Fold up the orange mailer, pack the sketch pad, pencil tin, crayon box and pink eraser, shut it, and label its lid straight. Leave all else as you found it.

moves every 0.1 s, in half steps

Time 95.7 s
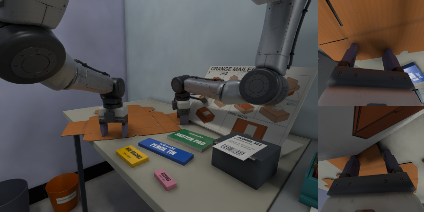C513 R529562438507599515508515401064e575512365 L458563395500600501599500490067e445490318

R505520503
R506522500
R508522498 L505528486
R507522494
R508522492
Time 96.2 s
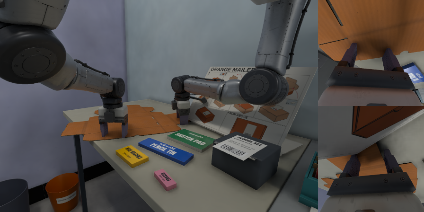C513 R529562438507599516509515402063e575513365 L458563395500600501599500490067e445490318

hold
R508524492
R508524490
R509522496508520500460
R508522500508514498460
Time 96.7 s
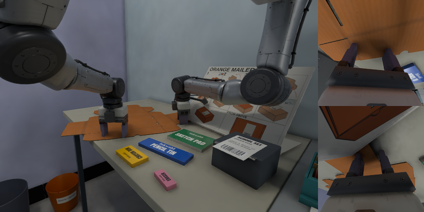C513 R529562436507599515505515401037e575512363 L458563395500600501600500491067e445490318

R511520501508510498463
R511520501e508500500
hold
hold
hold
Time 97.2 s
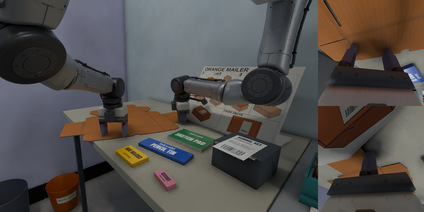C513 R528562436507598518502518402000e575512362 L458563395500600501600500492067e445490318

hold
R514522499
hold
hold
hold
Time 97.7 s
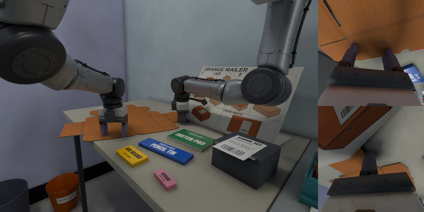C513 R528562436506598519501519402000e575512362 L458563395500600501600500493067e445490318

hold
hold
hold
hold
hold
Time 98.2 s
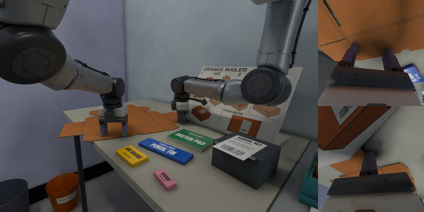C513 R528562436506598519501519402000e575512362 L458563395500600501600500493067e445490318

hold
hold
hold
hold
hold
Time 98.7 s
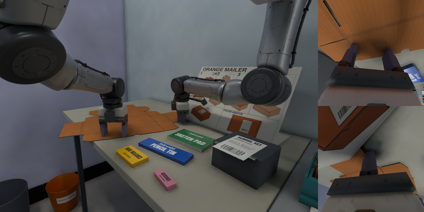C513 R528562437506598519501519402000e575512362 L458563395500600501600500493067e445490318

L504508484
L508492490
L527482510
L551476539
L569486555
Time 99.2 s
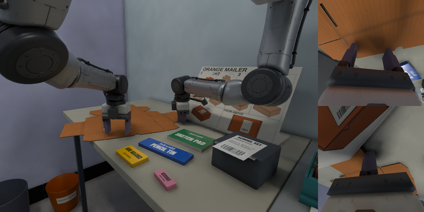C513 R528562437506598519500519402000e575512362 L462560398501600500600499491067e446490321

L573500554
L570514548
R511518493497502495540 L562524542
R506502490497502495540e511504510 L541530523
R500488490497498495540e519506520 L517530504
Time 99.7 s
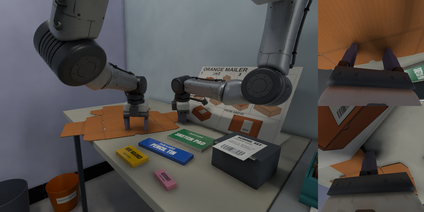C513 R529562436507598519500519402003e576512363 L478563410501600500600499491067e458493334

R492486492494480493540e519506528 L502520493
R487490499491464490540e515504533
R491498498491454488533
R493500498491452488500e504502526 L500520492
R491500498489452488500 L496520484500500498500
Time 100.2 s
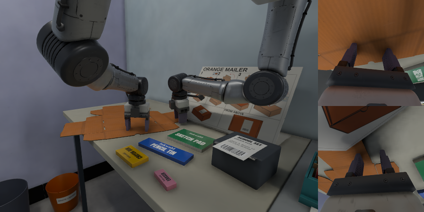C513 R526560435511598515530511405048e579513370 L478563410500600501600500491067e458493334

R491500498489454488500 L490520478500498498500
R491498496489454488500 L484520471
R492500492489456490500 L479520466498496499500e484500477
R492502494492472494500 L479520464
L479522466500496498500
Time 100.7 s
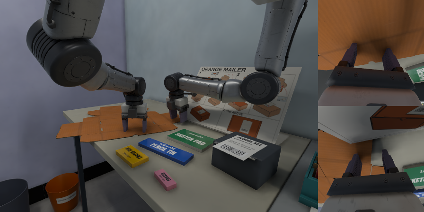C513 R524560435515598511563500422054e581514378 L475563407500600501600500493067e455493330

L487524472500496498500
L492528477
R500502494
R500502494500500500500
hold
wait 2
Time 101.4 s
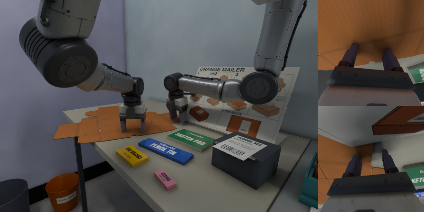C513 R524560435515598511563499423054e580514378 L474563405500600502600500494067e454493329

hold
R500502492
hold
hold
hold
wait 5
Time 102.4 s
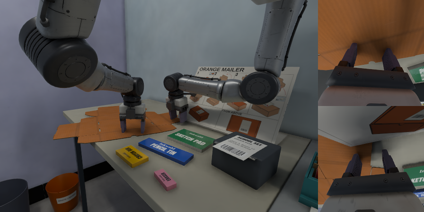C513 R524560435515598511563499423054e580514377 L474563405500600502600500494066e454493329

hold
hold
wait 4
R508502498 L496530483
R513502501 L496532483
R516504504500502500500 L493534481
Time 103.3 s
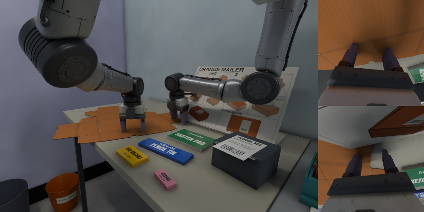C513 R525560435515598511563499423054e581514377 L474563405500600502600500495066e454493329

R514504505
R511502503500506500500 L494534477
R509500502500508500500 L494534475498498499500
R507502502500508500500 L495534470
R506502500500508500500 L496534468498496499500
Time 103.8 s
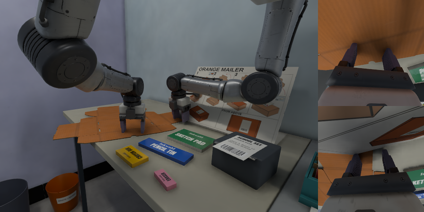C513 R527560438515598511559500419054e582514378 L474563405500600502600500495066e454493328

R508502500500510500500 L497536464498494499500
R513504501500510498500 L497536462
R515506502500510498500 L498536459496494499500
R519510501500510498500 L499536457496494499500
R523512502499512496500 L499536455496494499500
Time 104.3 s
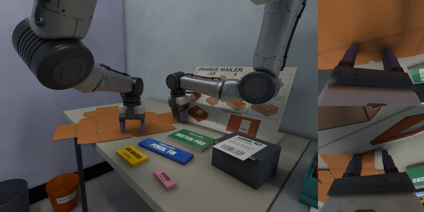C513 R526559439514598510554501416053e580514377 L474563403500600503600500498067e454494326

R526512504499512496500 L501536456
L500536461
hold
hold
hold
L500536469496498499500
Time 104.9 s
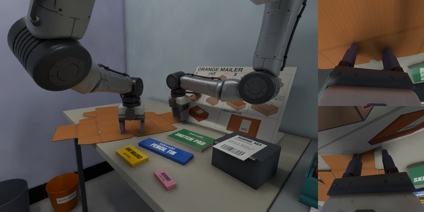C513 R527558439514598510552501414053e580514377 L474563402501600503600499499066e453494324

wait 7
R521514503
hold
hold
hold
hold
hold
hold
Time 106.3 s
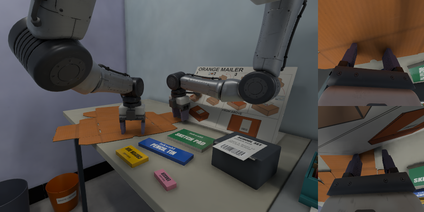C513 R527559439514598510551501414053e580514377 L475563402501600503600499500067e454494324

hold
hold
hold
hold
hold
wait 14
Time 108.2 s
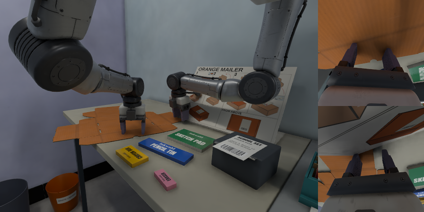C513 R527559439515598510551501414053e580514377 L475563402501600502600499500066e454494324

R502504493 L496512483
R488500486497504497460 L501488487498498499460
R487500481496504501460 L529460468500496494460
R489498482498502507460 L562434449507492486460
R500498485499500511500 L597442445514484474500e498518428
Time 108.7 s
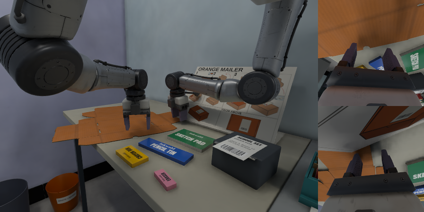C513 R525558436513599508550501413046e578514376 L483554394507600504600493504065e451495319

R506502482497498511460 L624462450519476460500
R506502484497498511460 L638478465521474453460
R502502485499500511467 L638486474521472453460
R502502485499500513500e521500484 L639490480521472453460
R504502484499500513500 L639492486523472453466
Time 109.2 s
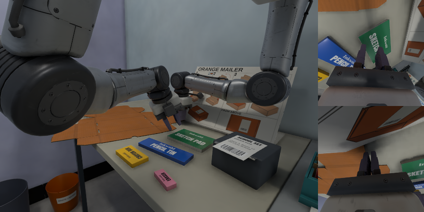C513 R526558432502600506550504414001e582514371 L517549386540587528586454522022e463505301

R505502486499498511500 L636498507523472453500
R503500487499498511500 L630506531523472453500
R500500494 L618516561523472453500
R501500498499500502500 L607524580522474455500
L599530589516480467500
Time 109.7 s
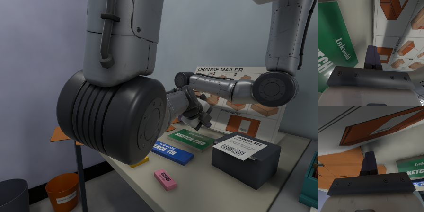C513 R527558429497600505550506414000e585513368 L548552399560558554554420526000e487513298

R500502502 L589530585511488479500
R506502507500502500500 L565522560
R512504514500504500500 L535514534501502498500
R514504515500504500500 L517510516
R514504515500504500500 L514508515500506502500e500496531
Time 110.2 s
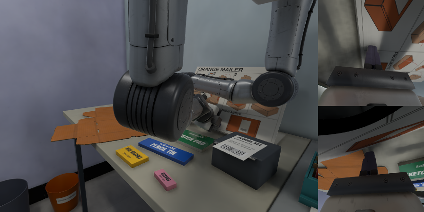C513 R529559432497600505548506413000e586514369 L561556410563552558548416525000e499512311

R517504518500506500500 L519508518e500494533
R515504517 L519508518500506500500e503494530
R509502510 L513508509e505496519
Le500498508
hold
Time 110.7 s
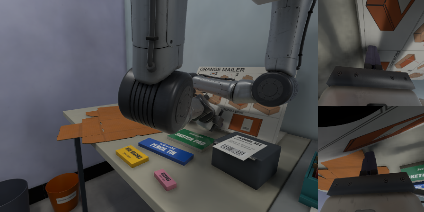C513 R532559435497600505546506412000e587514370 L564557413565552556548415523000e500511316

hold
hold
R500500502500502500500
hold
hold
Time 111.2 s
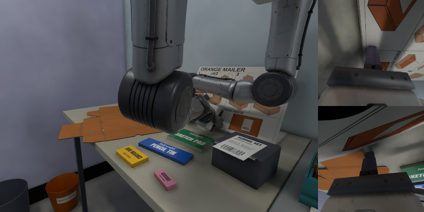C513 R532559435497600505546506411000e586514370 L564557413565552556548416523000e500511316

hold
L500500502
L503500505
L508500506
L510502508
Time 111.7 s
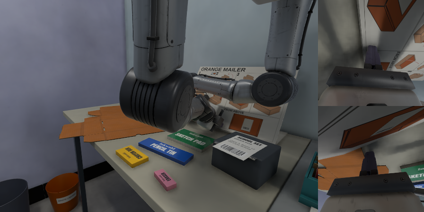C513 R532559435497600505546506411000e586514370 L565557414565552556548416523000e500511317

L512502507
L510502508
L511502510
L511502510
L500500500
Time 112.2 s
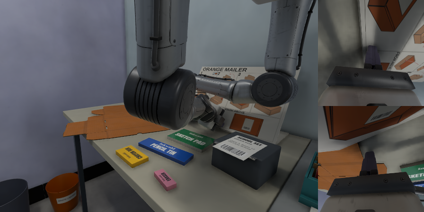C513 R531559434497600505546506411000e586514370 L566557415565552555549416523000e502511319

hold
hold
hold
hold
hold
hold
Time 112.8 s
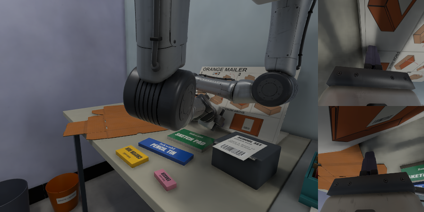C513 R532559435497600505546506411000e586514370 L566557415565552556548415523000e501511318

hold
hold
hold
hold
hold
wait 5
